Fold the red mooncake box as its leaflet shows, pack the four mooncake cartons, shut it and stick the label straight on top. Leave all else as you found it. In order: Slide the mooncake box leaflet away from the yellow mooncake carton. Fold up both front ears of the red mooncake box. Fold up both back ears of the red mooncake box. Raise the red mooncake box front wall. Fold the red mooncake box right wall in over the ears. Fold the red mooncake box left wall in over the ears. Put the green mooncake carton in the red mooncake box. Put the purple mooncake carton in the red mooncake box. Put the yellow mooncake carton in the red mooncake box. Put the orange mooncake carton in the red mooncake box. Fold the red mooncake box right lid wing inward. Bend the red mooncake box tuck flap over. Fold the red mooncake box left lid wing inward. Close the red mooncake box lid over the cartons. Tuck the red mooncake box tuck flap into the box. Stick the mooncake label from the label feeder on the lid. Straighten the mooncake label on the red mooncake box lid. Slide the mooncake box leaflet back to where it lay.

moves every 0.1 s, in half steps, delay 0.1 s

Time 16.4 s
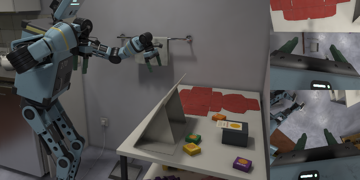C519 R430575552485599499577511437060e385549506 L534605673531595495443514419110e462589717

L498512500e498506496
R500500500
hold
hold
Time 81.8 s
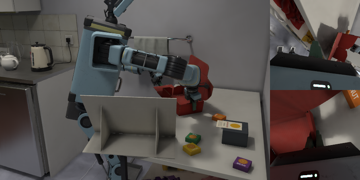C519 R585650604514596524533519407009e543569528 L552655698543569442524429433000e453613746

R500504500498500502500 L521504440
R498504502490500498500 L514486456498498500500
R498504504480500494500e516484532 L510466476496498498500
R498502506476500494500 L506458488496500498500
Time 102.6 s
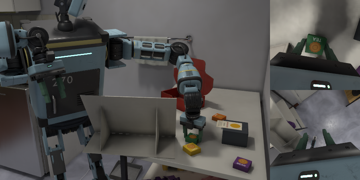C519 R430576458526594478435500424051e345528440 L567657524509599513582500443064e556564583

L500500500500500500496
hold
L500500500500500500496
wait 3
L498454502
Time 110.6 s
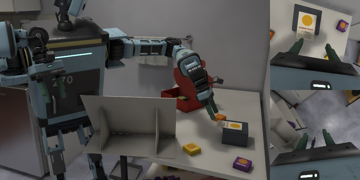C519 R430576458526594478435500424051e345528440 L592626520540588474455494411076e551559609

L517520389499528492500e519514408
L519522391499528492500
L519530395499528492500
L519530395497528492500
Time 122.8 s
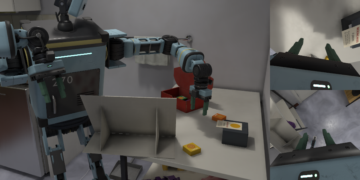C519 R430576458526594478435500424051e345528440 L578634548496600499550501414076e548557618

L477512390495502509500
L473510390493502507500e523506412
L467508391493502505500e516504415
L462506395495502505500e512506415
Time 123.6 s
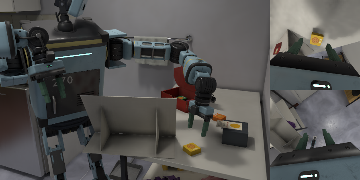C519 R430576458526594478435500424051e345528440 L564637503485599493547500412079e556561582

hold
L500500500
hold
hold
L491532495502500498500
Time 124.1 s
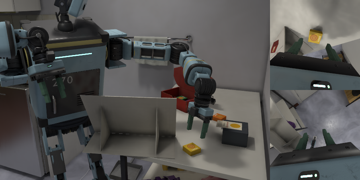C519 R430576458526594478435500424051e345528440 L564638502485599492547500412079e556562579

L481562488502498496496
L481570488502498496500
L489560491500500496500
L491554495500500498497e494516479
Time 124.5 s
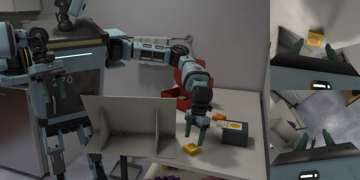C519 R430576458525594478435500424051e345528440 L561648500487599493548500412075e555566575

L492546497500500498500
L496526498
hold
L500500500
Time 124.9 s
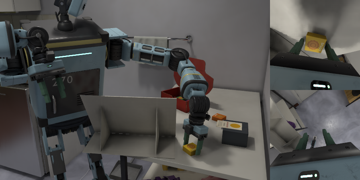C519 R430576458526594478435500424051e345528440 L559657499488599494547500412072e554569571

L500500500500500500496
L500500500
L500500500500500500496
hold
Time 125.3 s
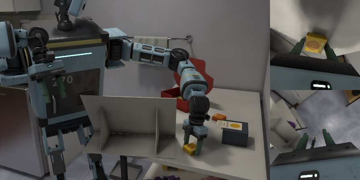C519 R430576458526594478435500424051e345527440 L559657499488599494547500412068e554569571

L500500500500500500496
hold
L500500500500500500496
hold
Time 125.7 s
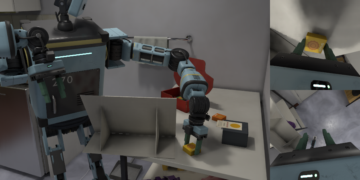C519 R430576458526594478435500424051e345527440 L559657499488599493547500412060e554569571

L500500500500500500496
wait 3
L504454502
L509416513
L521430545
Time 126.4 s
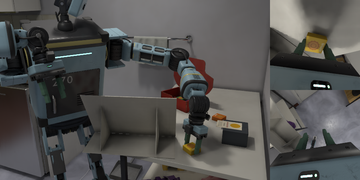C519 R430577458525594478435500424051e345528440 L559654499488599494547500412057e554568572

L530476582502498498500
L537502599502498496500
L536508603502500496500
L530508604504498497500
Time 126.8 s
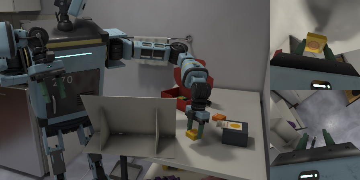C519 R430576458526594478435500424051e345528440 L565646514490599494548499412057e555563588

L526506606504498497500
L519504607504498497500
L515502611503498494500
L505496609503498494500
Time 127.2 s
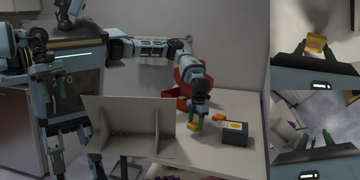C519 R430576458526594478435500424051e345528440 L571647537493600496549500413057e552561606

L495488608505498495500
L483482605507498493500
L474478602505498493500e447482588
L462472598505496493500e437484589
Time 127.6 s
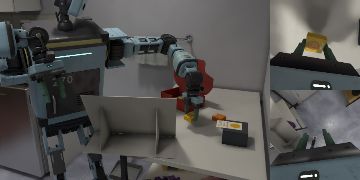C519 R430576458526594478435500424051e345528440 L570645560498600499550500414057e544556624

L455466593505496493500e429482586
L453462591507498493500e424476580
L453462589507498493500e419474573
L457462592507496493500e411470568
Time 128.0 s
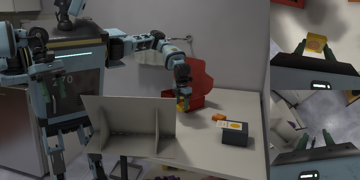C519 R430576458526594478435500424051e345527440 L561638580505600503552500415057e529552643

L465462594505496493500e404466561
L476466602505498493500e401466553
L487470605505498493500e402468543
L503478607505496493500e414474530
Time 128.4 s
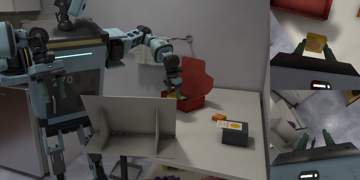C519 R430576458526594478435500424051e345528440 L553630601511599507554500416057e508545656

L517484607505496493500e427480519
L528490604505498495500e444486513
L534494603505498495500e461492509
L537496597e475498507
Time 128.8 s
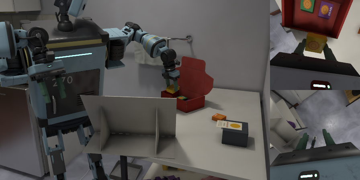C519 R430576458526594478435500424051e345528440 L556626624515598511556500417057e492541661

L536498587502498496500
L524500555
L511500525
hold
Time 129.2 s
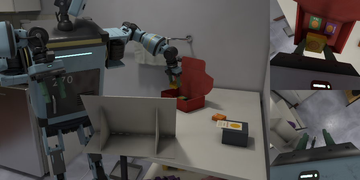C519 R430576458526594478435500424051e345528440 L563626642518598512557500418057e488541662

hold
hold
L500500500
L500504500
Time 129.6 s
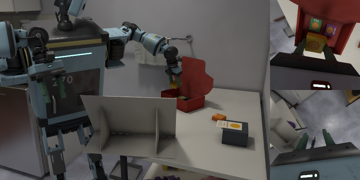C519 R430576458526594478435500424051e345528440 L564626643518598513557500418057e488541662

L492524501493500511500
L486546502485500520500
L486562502485500520500
L490570501488500517500e527540497
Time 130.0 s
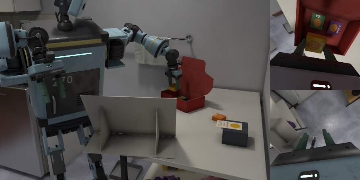C519 R430576458526594478435500424051e345527440 L562633643509599506557500418057e491543662

L494576501e527544497
L498578500e525540495
L500566500
L500550500
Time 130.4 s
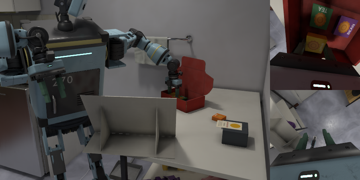C519 R430576458526594478435500424051e345527440 L561649643503600502557500418057e497551661

L506532503
L511522509
L517512512
L519506512500500500513
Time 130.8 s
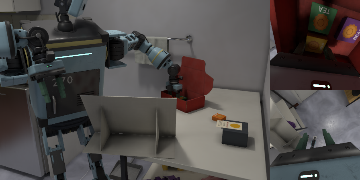C519 R430576458526594478435500424051e345528440 L562656644503600502557500418057e500555660

L513506510
hold
hold
L500498500
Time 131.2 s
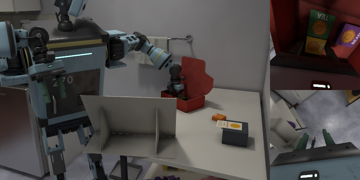C519 R430576458526594478435500424051e345528440 L565657646503600502557500418070e502557659

hold
hold
hold
L498456500
L496414498e471460511
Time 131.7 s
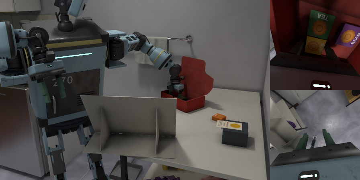C519 R430576458526594478435500424051e345528440 L565656646503600502557500418070e502557659

L493396495e462454512
L495400487e469456506
L514422469500498500500e496466498
L535446446502496498504e527482489
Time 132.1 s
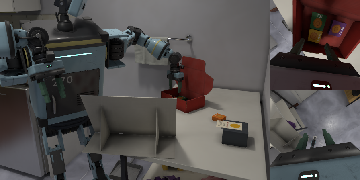C519 R430577458526594478435500424051e345528440 L564634644504600503557500418070e495547661

L553470428502496496500
L562486421505496495500
L566496419505494495500
L566498419505494495505e577514463
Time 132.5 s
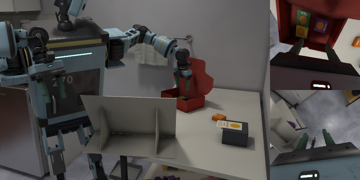C519 R430576458526594478435500424051e345528440 L575629628506600505560500420074e505545658

L564502421505496495500e575522459
L564504419505496495500
L564508419505496495500
L564510419505496495504
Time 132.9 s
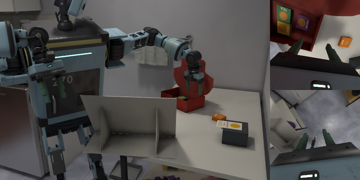C519 R430576458526594478435500424051e345527440 L589629611509599509563501422079e522548649

L564512419503496492500
L564516421503496492500
L562518423505496495500
L562522421505496495505
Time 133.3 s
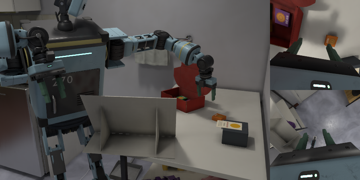C519 R430576458526594478435500424051e345527440 L603632594513598512565500424083e537552635

L559524425505496495500
L552522434503496494500
L533514458
L517506480500498496500
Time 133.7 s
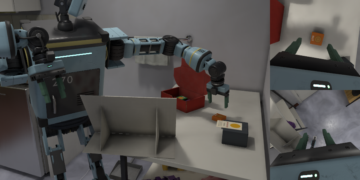C519 R430576458525594478435500424051e345527440 L615637579515598515568500426088e548558617

hold
hold
hold
hold
L500534500500500500497
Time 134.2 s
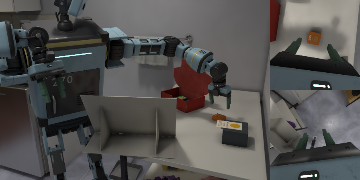C519 R430576458526594478435500424051e345527440 L616637578517597515568500427088e549559614

L498564502500498500496
L500570504502496500496
L503558504
L505552507500500500496
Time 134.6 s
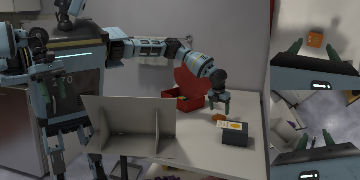C519 R430576458526594478435500424051e345528440 L616648578516597516569500428081e550562611

L507544507
L505524505
L502508500
hold
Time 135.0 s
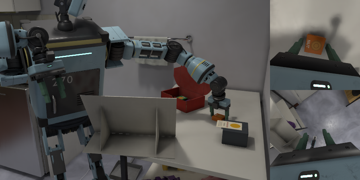C519 R430576458526594478435500424051e345527440 L617657579516597516569500428077e551565607

L500500500500500500496
hold
L500500500500500500496
hold
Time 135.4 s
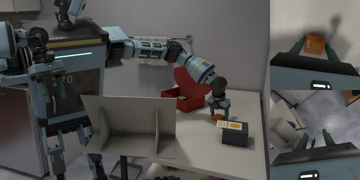C519 R430576458526594478435500424051e345527440 L617657579516597516569500428073e551565606

L500500500500500500496
hold
L500500500500500500496
hold
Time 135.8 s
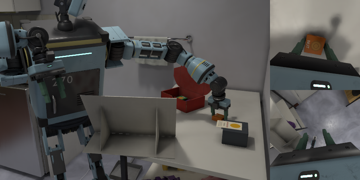C519 R430576458526594478435500424051e345527440 L617657579516597516569500428065e551565606

L500500500500500500496
hold
L500500500500500500496
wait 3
L494452499
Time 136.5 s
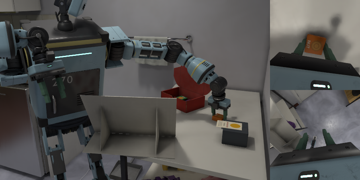C519 R430576458526594478435500424051e345527440 L617657579516597516569500428057e551565606

L488408503
L471400525498502500500
L452416551500504500500
L444428566500506502500e448466597
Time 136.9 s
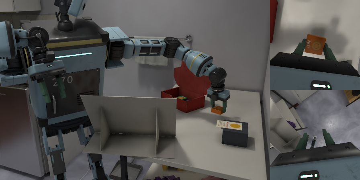C519 R430576458526594478435500424051e345527440 L614642581517597515569500428057e548559616

L441432572500508502500e438476595
L437440573500508502500e431476590
L434442577500506502500e428472582
L432458582502508502500e423476575
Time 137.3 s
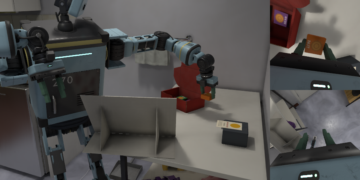C519 R430576458526594478435500424051e345527440 L601627596518597514565499424057e535552636

L431468584500508502500
L429484586500508500500
L427504586500508500500
L432522580500506502500e418490543
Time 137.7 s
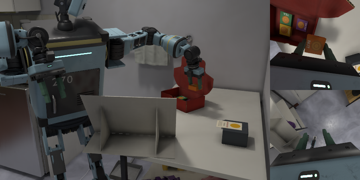C519 R430576458526594478435500424051e345527440 L587620614519597514560500420057e517547651

L441530570500504502500e430498532
L463522544
L483510520500502500500
L495504505
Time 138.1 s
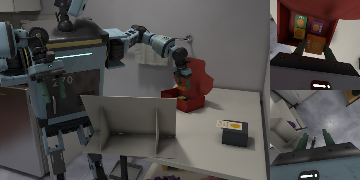C519 R430576458526594478435500424051e345528440 L574625628519597513558500418057e502545658

hold
hold
hold
L497538490
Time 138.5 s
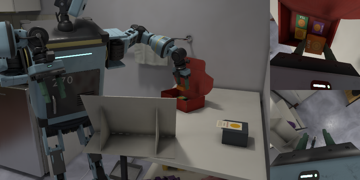C519 R430576458526594478435500424051e345528440 L574626629519597513557500418057e502545659

L494576481500502500500
L496592485e533530490
L497592494e531534490
L498580500e530530487
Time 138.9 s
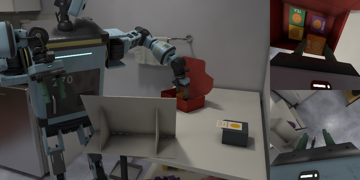C519 R430576458526594478435500424051e345528440 L573642626518597513556500417057e507548657

L500566502e526524487
L506544503
L509530505
L517518512
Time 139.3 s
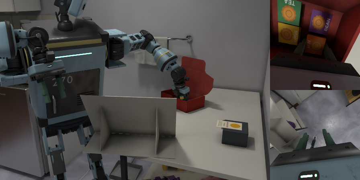C519 R430576458526594478435500424051e345528440 L574655626519597512556500417057e512554655

L520508515500500500513
L515502510
hold
hold
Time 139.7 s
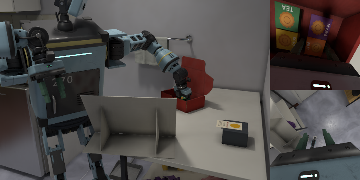C519 R430576458526594478435500424051e345527440 L577656629518597513556500417070e515555653

hold
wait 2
L498458500
L496416498e463474520
L492398497e457470521
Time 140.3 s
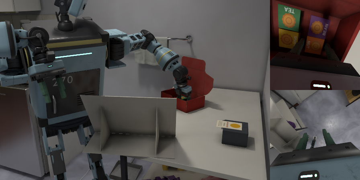C519 R430576458525594478435500424051e345528440 L577650628519597512556500417070e514553654

L487402492500502500496e460470517
L471412487500508500500e453468519
L454428478498514500500e446470518
L436452476498522500496e442474517
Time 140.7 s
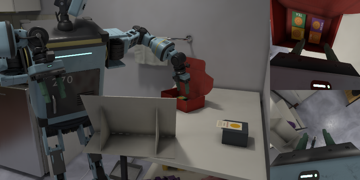C519 R430576458526594478435500424051e345527440 L572630626520597512553499415066e504547658

L432476476498526500500e444482515
L454490482498518500496
L477500491498510500500
L492500497500504500496
